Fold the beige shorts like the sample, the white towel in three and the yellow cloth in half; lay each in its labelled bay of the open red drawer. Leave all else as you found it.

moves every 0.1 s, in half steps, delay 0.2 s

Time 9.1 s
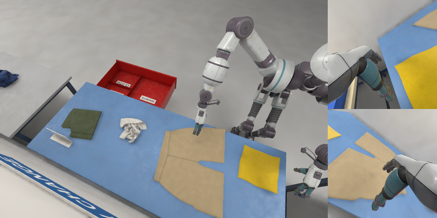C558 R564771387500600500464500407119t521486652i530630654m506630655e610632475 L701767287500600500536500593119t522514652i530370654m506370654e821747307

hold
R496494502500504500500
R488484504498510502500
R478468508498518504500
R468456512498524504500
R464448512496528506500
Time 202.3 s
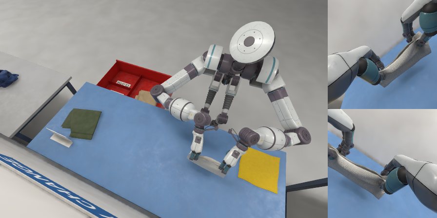C558 R547759326490596475466473410004t524551650i531575654m506575654e487749447 L589759309484596479558527577006t523450651i529425655m505423654e721753355

B490491500
B484487500
B479483500
B474478500
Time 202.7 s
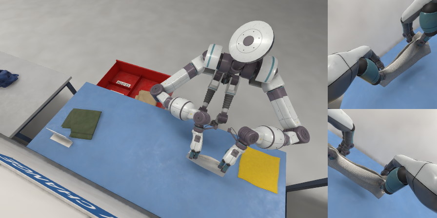C558 R546759329490596475466473410004t524551650i531575654m506575654e486749449 L588759312484596479558526577006t523450651i529425655m505423654e720753357

B470475501
B466472501
B463469500
B460466500
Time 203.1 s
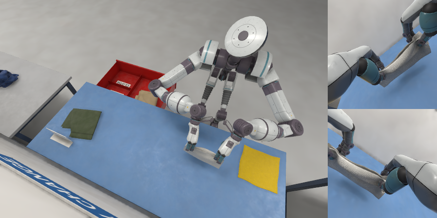C558 R541759343490596475467473410004t524551650i531575654m506575654e482749462 L584759326484596479558527577006t523450651i529425655m505423654e716753370

B457464500
B455463501
B454461500
B453460500
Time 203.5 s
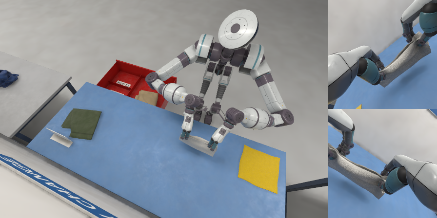C558 R533759367490596475467473410004t524551650i531575654m506575654e474749488 L575759350484596479558527577006t523450651i529425655m505423654e708753396

B453460500
B453461501
B454461501
B455462500
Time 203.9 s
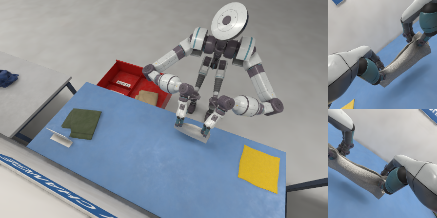C558 R526759389490596475467473410004t524551650i531575654m506575654e467749506 L568759371484596479558527577006t523450651i529425655m505423654e702753415

B457464500
B459466500
B462469501
B466472501
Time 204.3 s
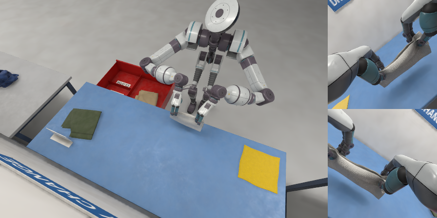C558 R518759414491596475467473410004t524551650i531575654m506575654e458749534 L560759397484596479558527577006t523450651i529425655m505423654e692753443

B470475500
B474478500
B478481500
B483486500
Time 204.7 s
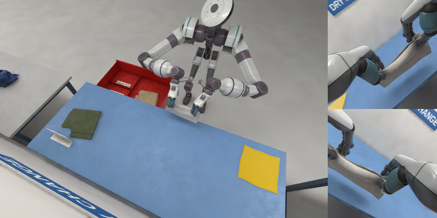C558 R512759430491596475467473410004t524551650i531575654m506575654e452749550 L555759413484596478558527577006t523450651i529425655m505423654e687753460

B488490500
B493495500
hold
B500499500
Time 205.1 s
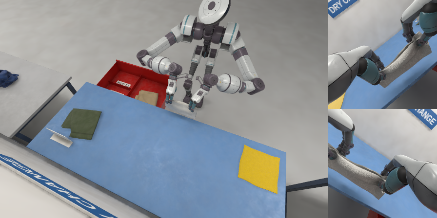C558 R510759437491596474467473410004t524551650i531575654m506575654e450749556 L552759420484596478558527577006t523450651i529425655m505423654e685753466

B500496500
B499494500
B499492500
B498490500
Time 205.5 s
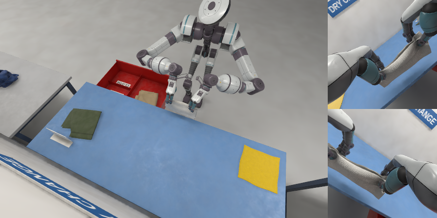C558 R509759437490596475467473410004t524551650i531575654m506575654e449749558 L552759420484596479558527577006t523450651i529425655m505423654e684753467

B498488500
B497487500
B497485500
B497483500
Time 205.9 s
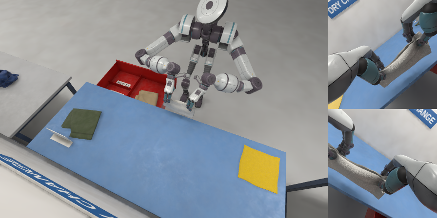C558 R506759439490596475467473410004t524551650i531575654m506575654e446749559 L548759422484596479558527577006t523450651i529425655m505423654e681753469

B497481500
B497480501
B496478501
B496476500
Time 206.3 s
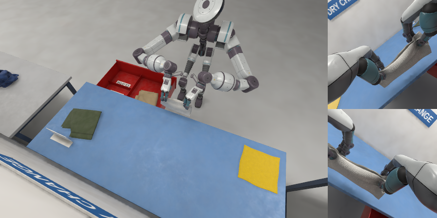C558 R500759443490596475467473410004t524551650i531575654m506575654e440749563 L542759426484596479558527577006t523450651i529425655m505423654e675753472

B495474500
B495473500
B495472500
B495470500
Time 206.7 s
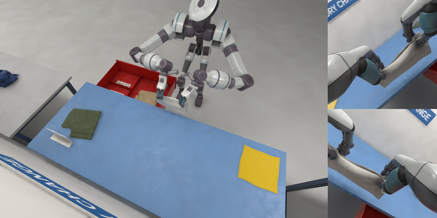C558 R490759449491596475467473410004t524551650i531575654m506575654e429749569 L532759432484596479558527577006t523450651i529425655m505423654e664753479

B495469501
B495467501
B494466500
B494465500
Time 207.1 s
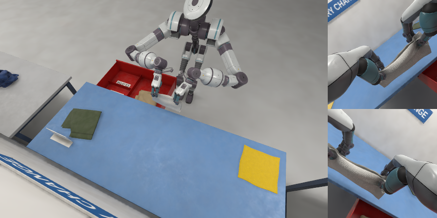C558 R480759455491596475467473409004t524551650i531575654m506575654e421749574 L523759438484596479558527577006t523450651i529425655m505423654e656753484

B494464500
B494463500
B493462500
B493461501
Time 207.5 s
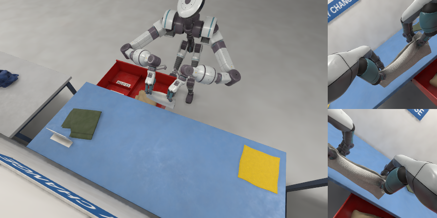C558 R466759464491596475467473410004t524551650i531575654m506575654e405749583 L508759446484596479558527577006t523450651i529425655m505423654e640753494

B493460501
B493459500
B493459500
B493459500
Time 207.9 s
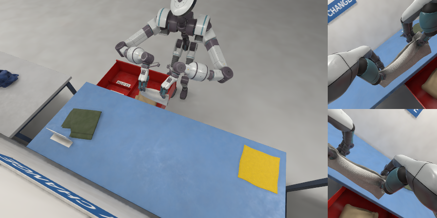C558 R451759472491596475467473409004t524551650i531575654m506575654e391749592 L494759455484596479558527577006t523450651i529425655m505423654e625753502

B493458501
B492458501
B492458501
B493457500
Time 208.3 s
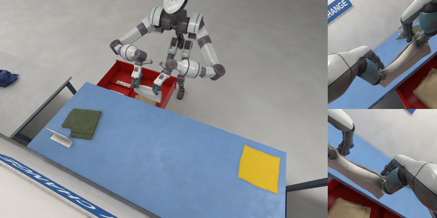C558 R438759480491596475467473409004t524551650i531575654m506575654e379749599 L481759463484596479557527577006t523450651i529425655m505423654e614753509

B493457500
B493457500
B492458500
B493458500
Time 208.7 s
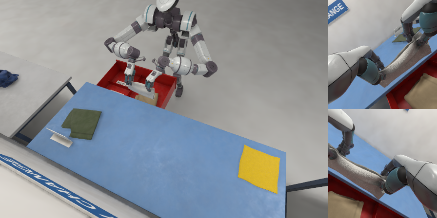C558 R423759489491596475467473409004t524551650i531575654m506575654e364749608 L465759472484596479557527577006t523450651i529425655m505423654e599753519

B493458501
B493458501
B493459500
B493460500
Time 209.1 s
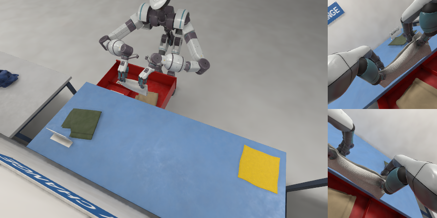C558 R408759498491596475468473409004t524551650i531575654m506575654e348749617 L450759481484596478557527578006t523450651i529425655m505423654e583753528

B493461500
B493461501
B493462500
B494463500
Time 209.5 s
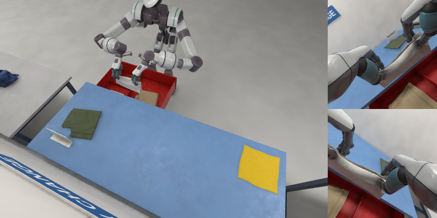C558 R393759507491596475468473409004t524551650i531575654m506575654e334749625 L435759490484596478557527578006t523450651i529425655m505423654e569753537

B494464500
B494465501
B494466501
B494467500
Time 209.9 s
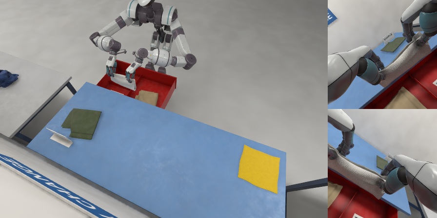C558 R378759515491596475468473409004t524551650i531575654m506575654e317749635 L420759498484596478557527578006t523450651i529425655m505423654e552753547

B494469500
B495470500
B495472500
B496473500
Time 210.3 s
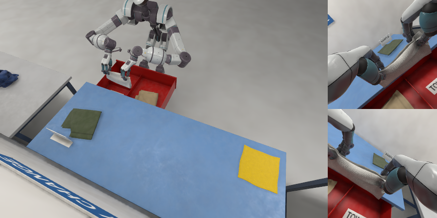C558 R367759522491596475468473409004t524551650i531575654m506575654e305749642 L409759505484596478557527578006t523450651i529425655m505423654e541753554

B496475500
B496476501
B496478501
B496480500
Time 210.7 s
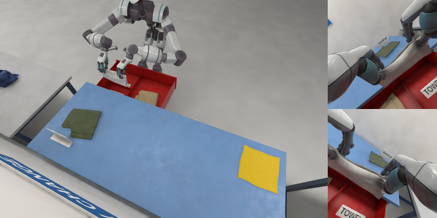C558 R357759528491596475468473409004t524551650i531575654m506575654e296749647 L400759511484596478557527578006t523450651i529425655m505423654e531753559

B497482500
B497483500
B498485500
B498487500
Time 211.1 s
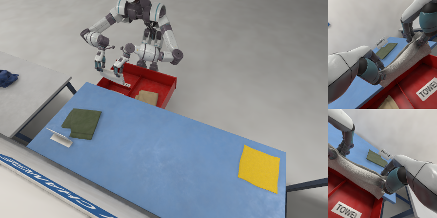C558 R351759532491596475468473409004t524551650i531575654m506575654e289749651 L393759515484596478557527578006t523450651i529425655m505423654e525753563

B498489500
B498491500
B499493500
B499494500
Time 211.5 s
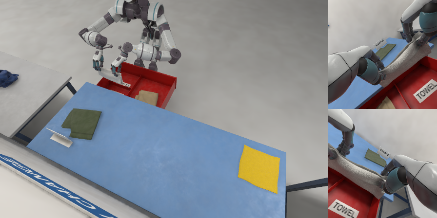C558 R346759534491596475468473409004t524551650i531575654m506575654e285749653 L389759517484596478557527578006t523450651i529425655m505423654e520753566

hold
hold
hold
hold
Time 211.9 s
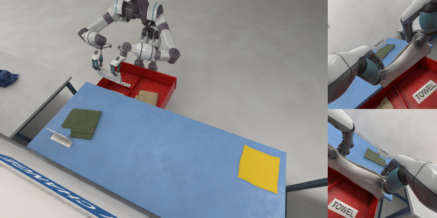C558 R345759535491596475468473409004t524551650i531575654m506575654e283749654 L387759518484596478557527578006t523450651i529425655m505423654e519753566

R496510498 L496510498
R490524496498502502500 L490524496498502502500
R484540492494504502500 L484540492494504504500
R482548490492504502500 L482548488494504504500
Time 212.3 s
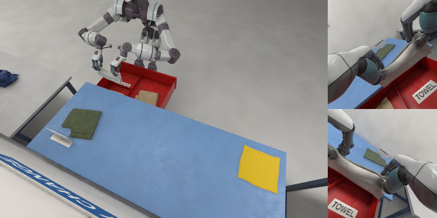C558 R344761534490596474468473409004t524551650i531575654m506575654e284750655 L387761517484596478557527577006t523450651i529425655m505423654e519755567

R480552490494504502500 L480554486494504504500
R480554490494504504500e500522518 L480554486494504506500
R480554490492506504500e500522518 L480556488494504506500
R482554492492506504500e502524518 L482554488492504506500m501507497
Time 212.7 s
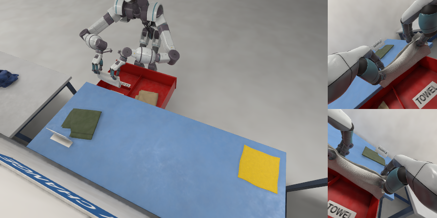C558 R340771532488595470465468412004t524551650i531575654m506575654e284756659 L382772515480595475559532575006t523450651i529425655m505423654e518761569

R486554492492502502500e504526520 L486554490492502506500
R490558494492500502500e504528520 L490556492494500506500
R492558496492500504500e506528518 L494558496494500504500e504530518
R494560496494500504500e506530518 L494560496494500504500e504530520
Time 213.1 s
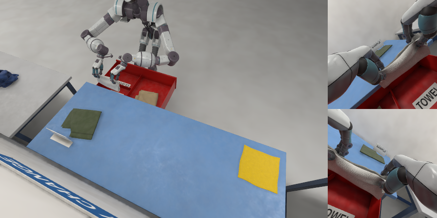C558 R337783530486593466464463414004t524551650i531575654m506575654e284761663 L379783512476593471558537572006t523450651i529425655m506423654e518768573

R494558496494500504500e508528516 L494556496494500506500e504532522
R494560496492500502500e508528518 L494560496494500506500e502536524
R494558496492500502500e508528518 L494560494494500504500e500536524
R494558496492500502500e510528516 L494560496494500504500e498534524
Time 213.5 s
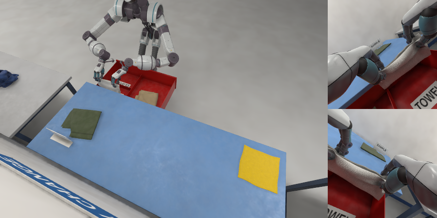C558 R336795529483591462465458416004t524551650i531575654m506575654e286767666 L378795511473591468557542571006t523450651i529425655m506423654e518774577

R496560496494500504500e512528512 L496558496494500504500e500534524
R496558494494500504500e512528510 L498558494494500504500e500534524
R496558494494500502500e514528510 L498558494494500504500e498534524
R496558494494500502500e514528510 L498558492494500504500e496534524
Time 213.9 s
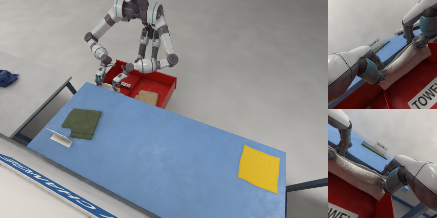C558 R335807528481589458466454418003t524551650i531575654m506575654e288772669 L376807510471589464556546569006t523450651i529425655m506423654e518781581

R494558492e516526506 L496556490496500504500e492530520
R494556488e516522500 L494556486i500519493
R492552484e514516496 L494552482
R492540482e510510494 L494544480
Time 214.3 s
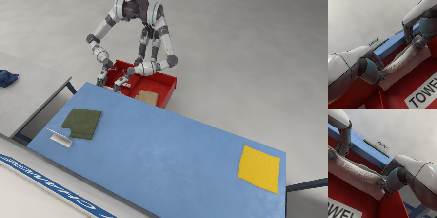C558 R334818527480587455466451420003t524551650i531575654m506574654e291778670 L376818509469587461555550567005t523450651i529425655m506424654e516787586

R490528484i498483494e504502494 L494532480t501480492
L496522482
R490514486
Rt501518494i500482494m500493497
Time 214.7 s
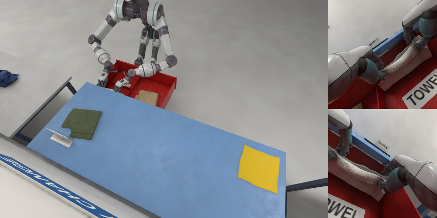C558 R334822526479586453466448421003t524551650i529575655m506573654e293780670 L375822509468585459554553566005t523450651i530424655m506425654e515790589

hold
Rt501518493i500482493
Rt501520492i499481493m500492496
hold
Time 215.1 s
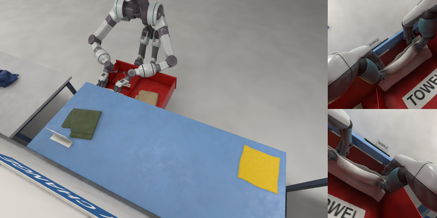C558 R334822526479585453467448421003t524551651i530575655m506573655e293780670 L375822508468585458554553565005t523450651i530424655m506425654e515791589

hold
Rm501492496 L496514482
R490512488 L496514484
R494514498 L500516492
R500516508 L506518504
R506514518 L510516514
R510508524 L510510522508500496500
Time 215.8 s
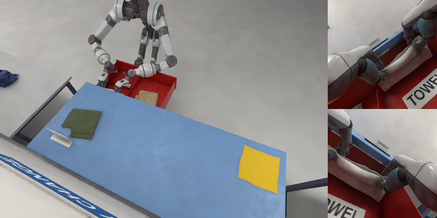C558 R334823526479586453466449421003t523551651i529574655m506573655e293780671 L376822509468585459554552566005t523450651i530425655m506424654e516791589

R510510526506500496500 L510510524508500496500t501483494i500517494m500506498
R508518520510500496500 L508516522508500494500
R508520518512500496500e494494500 L510522518508500492500t501482493
R510520518512500496500i500481493e494492500 L510520518510500492500i499518494
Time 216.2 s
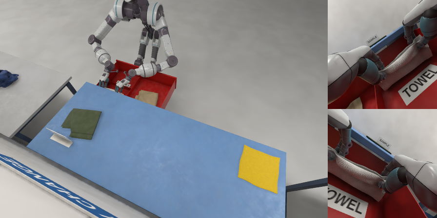C558 R336826531482588457465453419003t523551651i529574655m506573655e292781673 L378826513470588463555547569006t523450651i530425655m506423654e518790590

R510516522510500494500e496494502 L510516520510500492500t501480492i499519493m500507497
R510514522510500494500 L508514522510500492500t501479492
R508518520512500494500 L508518522510500492500
R508522516514500496500 L508520518510502492500t501479491i498519493m501507497
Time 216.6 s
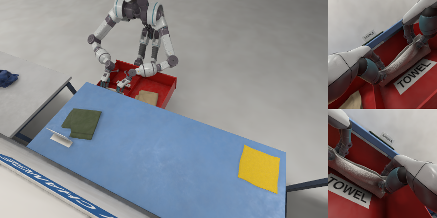C558 R338830535485592464464461415003t524550651i530574655m506573655e291780674 L380830517475592469558539571006t523450652i531425655m506423654e519789589

R508522516514500496500 L508522516512502492500
R508522516512500494500 L506522516512500492500t501478491
R506522514512500494500 L504522514510500492500e496490488
R504526512512500494500 L504526512510500492500m500507497
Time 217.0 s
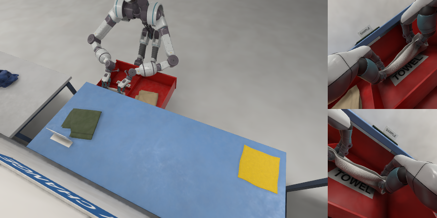C558 R340835539488595473463470412003t524550651i531574655m506573654e291780674 L382835521481595477560531574006t523450652i529425655m506423654e519788588

R502528506512500496500 L504526506510500492500i500519493
R502528504512500496500e502496490 L502528506510500492500
R502516502 L500518502506500494500
L500506500
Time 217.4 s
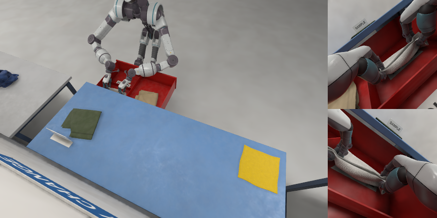C558 R341840542491598481462479410003t524550652i531573655m506573654e292780672 L383840524486598483562522576005t523450652i530426655m506424654e517787586

hold
hold
Rt501522491
Lt502478491
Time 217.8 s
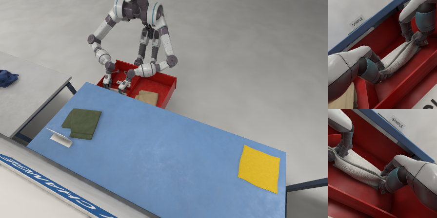C558 R341842542492598483462481410003t524550652i531573655m506573654e292780672 L383842524488598485562519576005t523450652i530426655m506424654e517786586

Rt500515495i499487495m500495498 Lt501485494i500514495m500506498
R500502502502500498500t498502499i499494498m500498499 L502500502502500498500t499498499i500506498m500503500
Rt498490501i499503499m500504500 Lt498510501i500498500m500499501
R500502502502500498500t498493501i500500499m500501500 L502500502504500498500t498508501i499499500m500501501
R500502502502500498500t498490501i500504500m500504500 L502500502t498510501i499496500m500497500
R502500502504500498500t498494501 L502500502502500498500i500498500m500499500
